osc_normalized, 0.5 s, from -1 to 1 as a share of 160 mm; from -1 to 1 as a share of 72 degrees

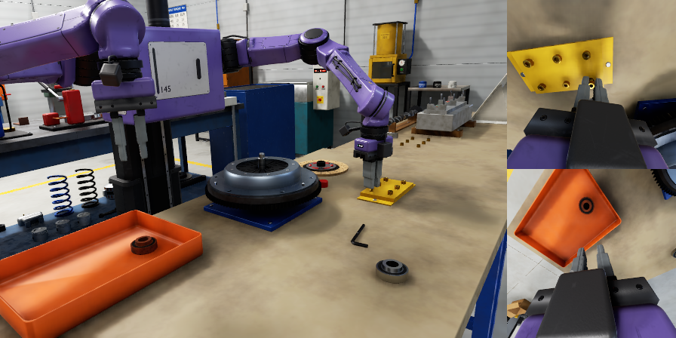R 411 -346 221, 0 0 -100, 49 87 0, 22. L 596 229 38, 0 0 -100, -30 -96 0, 12. Base. Camera 983 -679 361, -64 72 -28, 76 65 -5

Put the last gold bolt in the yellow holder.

[0.000, 0.000, 0.000, 0.000, 0.000, 0.000, 0.52, 0.003, 0.001, -0.036, 0.000, 0.000, 0.000, 1.00, 0.000, 0.000, 0.000]
